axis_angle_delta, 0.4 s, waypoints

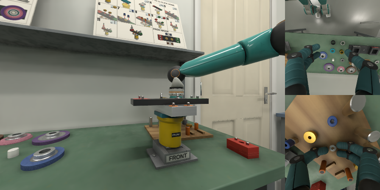R 521 -284 9, 1 0 -100, 74 -68 1, 18, tips 0 -18 129, 12 17 130, -12 17 130. L 320 210 233, 0 -1 -100, 4 100 -1, 64, tips 0 41 145, 12 -40 147, -12 -40 147. Base. Head -18 0. Camera 184 -28 159, 95 -31 0, -31 -95 0

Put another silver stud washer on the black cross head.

right position: 0.0 0.0 0.0; rotation: 0.46 0.89 0.04 0.1; gripper: 0.9; thumb: 0.0 0.5 0.0; index: 0.0 -0.5 0.0; middle: 0.0 -0.5 0.0
left position: 0.1 0.0 0.0; thumb: 0.0 0.0 0.0; index: 0.0 0.1 0.0; middle: 0.0 0.1 0.0
base: 0.0 0.0 0.0
head: 0.1 0.0
